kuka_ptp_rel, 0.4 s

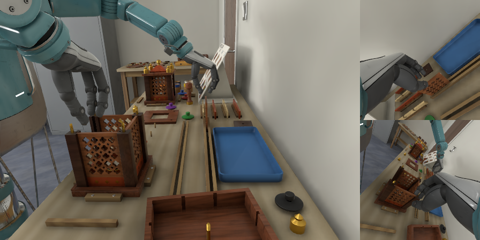R joints 61 53 -60 122 87 -59 -15, 390 -106 1029, -1 14 -99, 25 96 13, 16, tips 15 31 125, 24 63 125, 6 63 126. L joints 102 50 -122 85 61 -34 57, 605 327 965, 5 -1 -100, -100 1 -5, 17, tips 15 -31 124, 24 -63 125, 7 -62 126. Torso joints 362. Base. Camera 590 -494 1153, -9 94 -34, 100 8 -5

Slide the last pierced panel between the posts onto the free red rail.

R: PTP_REL {A1 -7.87, A2 17.03, A3 7.30, A4 1.90, A5 3.99, A6 13.90, A7 12.24}
R: GRIP(16.5)
L: PTP_REL {A1 -0.25, A2 -0.31, A3 0.11, A4 -0.66, A5 0.00, A6 -0.03, A7 0.00}
L: GRIP(16.4)
